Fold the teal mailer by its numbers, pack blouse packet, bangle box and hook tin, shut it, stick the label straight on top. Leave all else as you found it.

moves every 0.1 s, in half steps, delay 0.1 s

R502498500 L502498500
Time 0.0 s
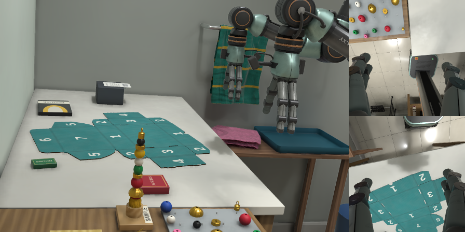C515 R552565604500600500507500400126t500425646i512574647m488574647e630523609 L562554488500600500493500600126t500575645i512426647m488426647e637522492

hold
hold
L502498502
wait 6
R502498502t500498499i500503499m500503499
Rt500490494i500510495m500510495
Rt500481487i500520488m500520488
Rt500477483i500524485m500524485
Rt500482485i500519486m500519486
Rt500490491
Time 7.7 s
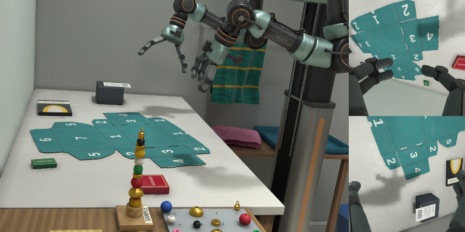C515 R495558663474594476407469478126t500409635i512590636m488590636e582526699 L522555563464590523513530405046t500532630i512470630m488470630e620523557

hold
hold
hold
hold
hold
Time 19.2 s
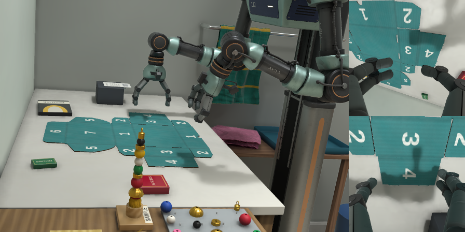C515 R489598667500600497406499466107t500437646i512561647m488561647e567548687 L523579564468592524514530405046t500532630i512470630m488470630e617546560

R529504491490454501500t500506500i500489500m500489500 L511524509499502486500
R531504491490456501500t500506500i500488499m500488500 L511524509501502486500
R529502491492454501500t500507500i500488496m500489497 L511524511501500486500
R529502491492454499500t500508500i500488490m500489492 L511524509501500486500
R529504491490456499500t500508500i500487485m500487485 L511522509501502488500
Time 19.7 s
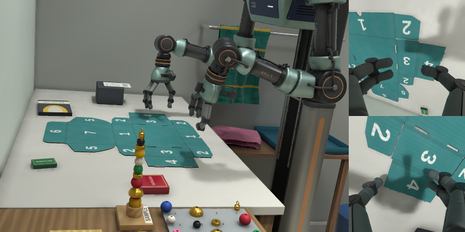C515 R496599664501599490425494434081t500446646i512544645m488545646e572548688 L525585566479595525517528405046t500532630i512470630m488470630e614547565

R529504491490456501500t500509497i500495493m500490487 L511524509499502488500
R529504491492454501500t500509493i500496494m500497494 L509524511499500486500
R531504493492454499500t500509489m500498497 L509524509501500486500
R531504491490454499500t500510487 L509524509501500486500
R529502491490454501500t500510496i500498500m500496498 L511524509501500486500
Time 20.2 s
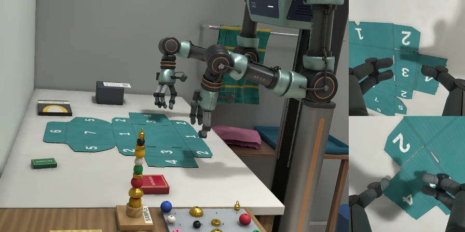C515 R503600662507598484458488410054t500461639i512532632m488532632e576548689 L527592569491596526519527406046t500532630i512470630m488470630e610548570

R529502491492456501500t500498502i500500499m500500499 L511522509501502488500
R529502491492456501500t500499498m500501500 L511524509499502488500
R529504489490454499500t500502498i500497499m500498500 L511526509499500486500
R527510491490458499500t500509496i500492497m500493498 L509530509501500486500
R523522492492464501500t500501497i500501500m500501500 L507536507501500490500
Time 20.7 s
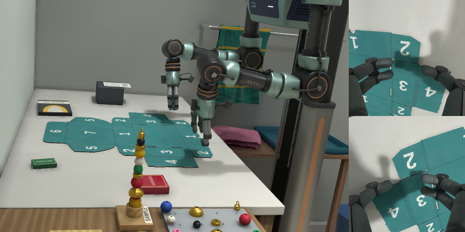C515 R511601659514597480498480402046t500467632i512530630m488530630e580548689 L530599571503597526522525406046t500532630i512470630m488470630e606548574

R516532496496476502500i500503501m500503501 L506542505501500494500
R508538499498490500500 L506544503
R504536500 L504538500
R500526500 L502526500
R500516500 L500516500
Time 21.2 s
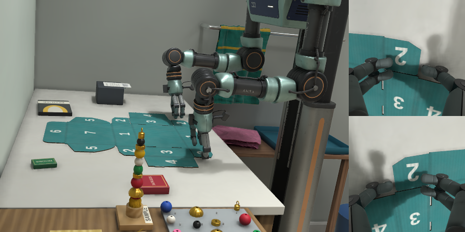C515 R514609657518596479516476404045t500468629i512530631m488530631e581548688 L532610572508596527523524406046t500532630i512470630m488470630e604548575

R502506500
hold
R502502500500500500500t500499501
hold
Rt500499502
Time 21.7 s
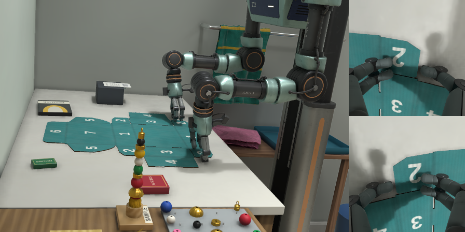C515 R514611658518596479516476404045t500469629i512530631m488531631e580548688 L531611572508596526523524406045t500531629i512470630m488470630e604548575

R502502496 L500502504
R503500492t500498502 L499500510
R505500486 L499500514t500501502
R506500484 L498500516
R505494486 L501494514
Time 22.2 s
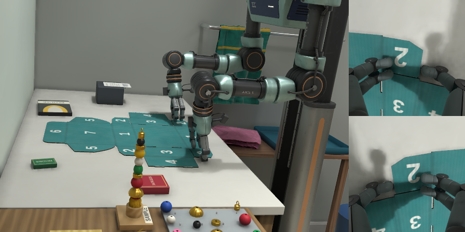C515 R514611656518596480516477404046t500468630i512530631m488531631e581548686 L531611573508596526523524406046t500532629i512470630m488470630e603548576

R505486490494500497500 L501484510506500501500
R505476492492502497500t500502500 L501476510508500501500
R503470492490502499500t500504499 L499468510510500501500t500496499
R505466488490502499500t500506498 L501466512510500501500t500494498
R505462486488502497500t500507498 L499462514512498503500t500493498
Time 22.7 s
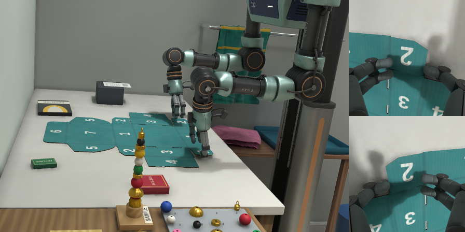C515 R514607655518595476515473405051t500462632i512531631m488531631e581548686 L531607575508595529523527406051t500537632i512470630m488470630e603548576

R506460480486502497500t500508497 L498462520514498503500t500492498
R506460474482502496500t500509497 L496460526516498504500t500491497
R505474486t500509498 L501474514t500491498
R502500518500500500500t500509499 L509500485502500500500t500491498
R503526536508498501500 L517526467494502497500t500495500
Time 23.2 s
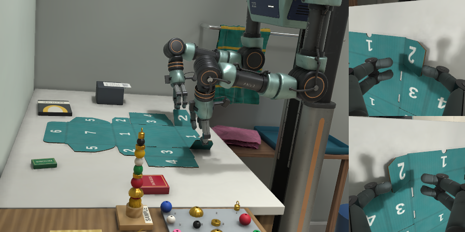C515 R515598652520592466513463408045t500468628i512531631m488531631e581548689 L530598578505592538524536410045t500532628i512470630m488470630e604548574

R505544533510498501500t500499501 L517544471492502497500t500501500
R509548515t500496501 L513548489494502499500t500504501
R513540493 L511540511t500504501
R516524475496500502500t500497501 L505522531502498504500t500503501
R518506464491502505500 L502506540505496507500
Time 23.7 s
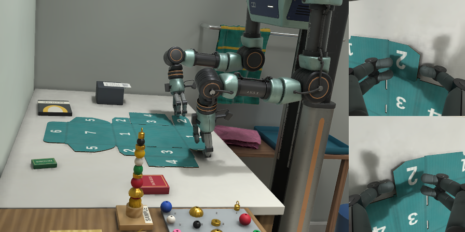C515 R516608657520594472515469406044t500469629i512531631m488531631e582548692 L533608574507594534523532408044t500530629i512470630m488470630e607548572

R515494467485506511500 L501494534509496515500
R512486483480508520500 L504488520512494525500
R509486495475510526500 L505486509513490533500
R508486497473510528500 L505484507513488535500
R506486497476510524500 L503486506513490533500
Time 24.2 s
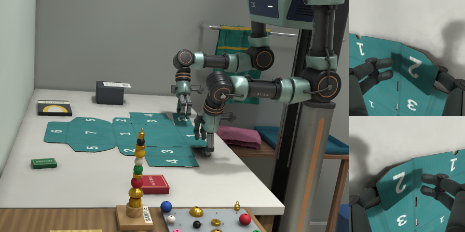C515 R519607650506590458515457411046t500468630i512531631m488531631e593546693 L533607581489590541522543412046t500532629i512470630m488470630e617547574

R502488498482508520500 L504488504509492527500
R500494498489506515500t500500499 L502494502506496517500
R500496498493502505500 L500496500503498508500
hold
R500500502500500500500t500501500
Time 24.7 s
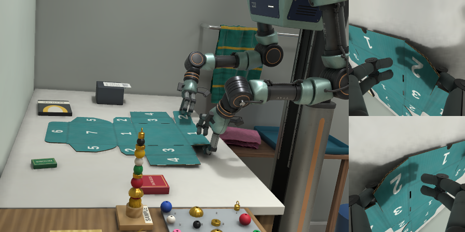C515 R520605649490583445517447417046t500467629i512531631m488531631e601542701 L533605582469583547517553417046t500532629i512470630m488470630e628543570

hold
L502500500
hold
hold
L500500500
hold
L500500500
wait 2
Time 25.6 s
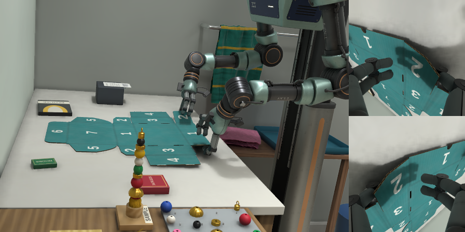C515 R519605649490583445517447417045t500468629i512531631m488531631e601542701 L533605582469583547517553417046t500532629i512470630m488470630e628543570

Rt500506500i500496500m500496500 Lt500494500i500504500m500504500
Ri500495500m500495500 Lt500493500i500505500m500505500
Rt500501500i500495500m500495500 Lt500497500
Rt500498500i500495500m500495500 Lt500502500i500505501m500505501
Ri500495500m500495500 Li500505501m500505501
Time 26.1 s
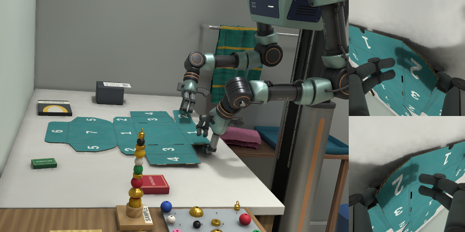C515 R519605649490583445517447417037t500472630i512526631m488526631e601542701 L533605582469583547517553417037t500527630i512474630m488474630e628543570

Ri500495500m500495500 Li500505500m500505500
Ri500495500m500495500 Li500505500m500505500
Ri500495500m500495500 Li500505500m500505500
Ri500495500m500495500 Li500505500m500505500
Ri500495500m500495500 Li500505500m500505500
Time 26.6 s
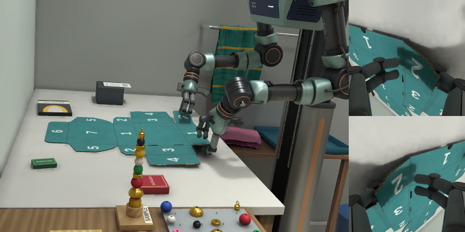C515 R519605649490583445517447417032t500470630i512519631m488519631e601542701 L533605582469583547517553417033t500530630i512481631m488481631e628543570

Ri500495500m500495500 Li500505500m500505500
Ri500495500m500495500 Li500505500m500505500
Rt500496501i500495500m500495500 Lt500504502i500505500m500505500
Rt500496502i500495500m500495500 Li500505500m500505500
Ri500495500m500495500 Li500505500m500505500
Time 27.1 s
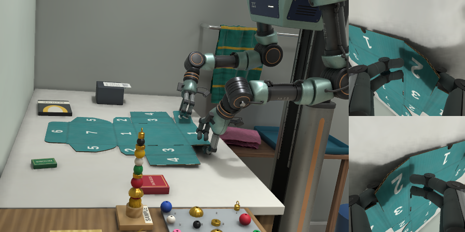C515 R519605649490583445517447417026t500469630i512512631m488512631e601542701 L533605582469583547517553417026t500531630i512488631m488488631e628543570

Rt500498501i500495500m500495500 Li500505500m500505500
Ri500495500m500495500 Li500501499m500501499
Rt500503499i500498499m500498499 Lt500496498i500502498m500502498
Rt500510496i500496497m500496497 Lt500498498i500503500m500503500
Rt500514494i500493495m500493495 Lt500497498
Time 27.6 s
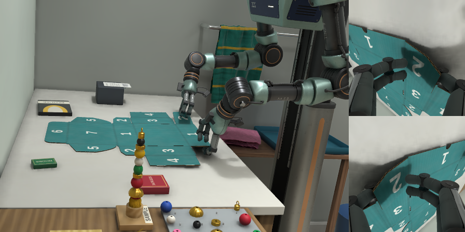C515 R519605649490583445517447417022t500466632i512505631m488505631e601542701 L533605582469583547517553417023t500534631i512493630m488493630e628543570

Rt500512494i500493495m500493495
Rt500513495i500488496m500488496
Lt500501502i500501499m500501499
Rt500509498 Lt500497501i500505497m500505497
Rt500511497 Lt500491499i500508495m500508495
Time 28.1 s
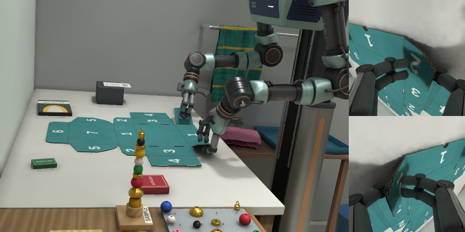C515 R519605649490583445517447417001t500479627i512498628m488497627e601542701 L533605582469583547517553417019t500531630i512496631m488496631e628543570

Rt500511496m500493496 Lt500488496i500508494m500508494
Lt500491497i500505497m500505497
Ri500493494m500492494 Lt500488493i500507498m500507498
Lt500489494m500505500
Lt500489494
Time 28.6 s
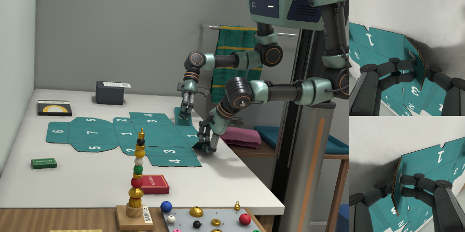C515 R519605649490583445517447417000t500481628i512497629m488497628e601542701 L533605582469583547517553417002t500522629i512503626m488505625e628543570

Lm500504499
hold
Lm500504498
R500498498500500498500 L500500502500500498500
R496496498501500490500t500509497i500493495 L496496504503498490500
R488492495502500478500t500508497i500494495 L491492505506496480500t500490495i500505498m500503499
R481488492503502466500 L485488509511494469500t500491495
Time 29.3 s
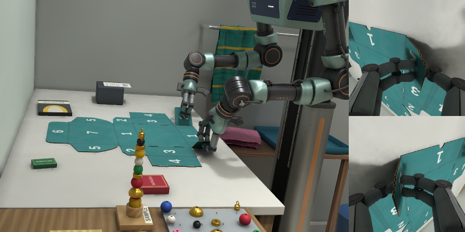C515 R519605649492583445516446417000t500481628i512497629m488497628e599543701 L533605582471583548519554418001t500522630i512504627m488506626e626544570

R475484492504502456500t500507497i500495496 L479484510514492459500m500503499
R473486491505506452500i500496497 L475486506516488455500
R471488493505512452500 L476492500516486455500
R472492495504518454500t500508497i500498498 L476494494516482457500t500492496i500502498
R474494496504522454500m500491493 L477496490516478457500
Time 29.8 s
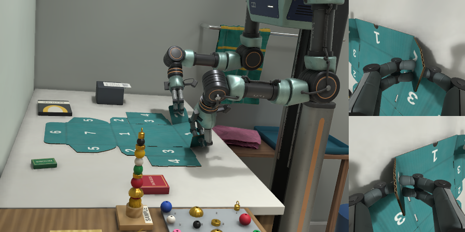C515 R514602648520583448492448415000t500480629i512495628m488498628e579547698 L528601583495582556544553427000t500522629i512506627m488504627e609548568

R476498498504526458500 L479500488516474459500
R478502502504530460500i500500501m500490491 L483504488514470463500i500501500m500508495
R484504504503534464500i500499500 L489506489511468467500
R485506505503536466500 L491508489511464467500t500492497i500499501m500509494
R487508505503538468500 L491510489511462469500
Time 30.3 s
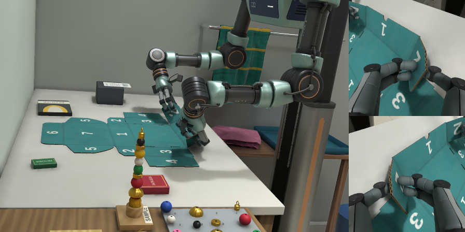C515 R508602648537572442452462421001t500479629i512494627m488501630e562547699 L523602580507573568578539451001t500522629i512507626m488500629e595547559

R487510505505540468500 L493510487511462469500
R493510505505540468500t500508497 L497510490509462469500t500494498i500501500m500511492
R497510506507540469500 L501508492507460469500i500501500m500513490
R501510506509540469500t500507498m500485487 L503508494507460469500
R503508506509538469500 L505506494507462471500m500514488
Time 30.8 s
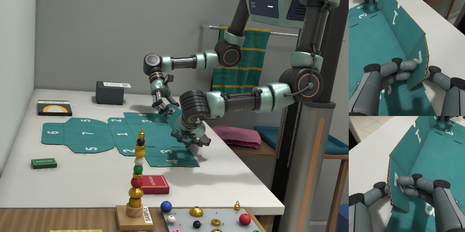C515 R505603649536565433423481440001t500480629i512494627m488502631e560546702 L521604577502565576596519481002t500521629i512507627m488499631e594546555

R503508506509538469500 L505506494507462469500
R501506506509538469500 L503506494507462467500
R502506504509538467500 L500504496505464466500
R502504502509536465500 L500502498505466464500
R502504500511534467500 L500502500505466464500
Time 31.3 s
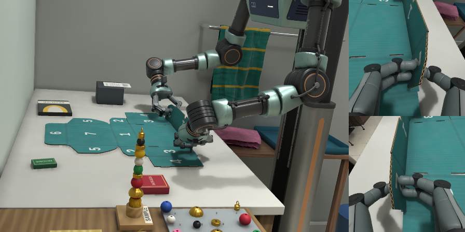C515 R504605651530560426405509469000t500480629i512495627m488499628e562546706 L522605576494560580599491514000t500521629i512507627m488501629e597546552

R502504500511532467500 L500502500505466466500
R502504500511534465500 L500502502505466464500t500495499m500512489
R502502498511534465500 L500502502505466464500
R502502498511534467500 L500500502503466466500
R502502498513536469500 L500498502501464468500
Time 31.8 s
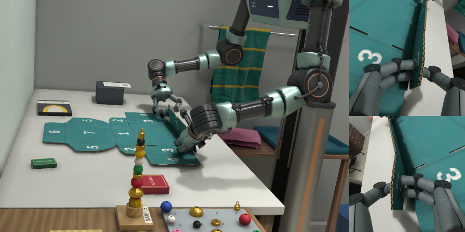C515 R504606652526558423409541500000t500480629i512496628m488497627e563545707 L522606575489558580582459540000t500521628i512506627m488503628e599546551

R502500498517538473500 L498498504499464468500
R502500498518538476500 L500498504497462470500
R502500498518538476500 L500498502495462469500
R500500498518538476500 L500498502493462469500
R498500496522538476500t500508497m500491493 L498500502489464469500
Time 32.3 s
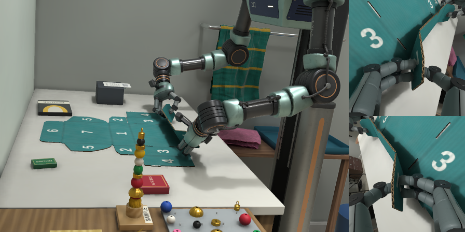C515 R503605651516564425427559535000t500479629i512495628m488497626e569545709 L521606575481564575550441563000t500522629i512506627m488504626e605546552

R499500494524534480500 L498500504487466471500
R498502496517520488500 L498502504492478481500
R500504496505506494500 L498504502499494494500
R502506498489488505500 L500508500507514509500t500493499m500508493
R502508500481476514500 L502508500512524519500
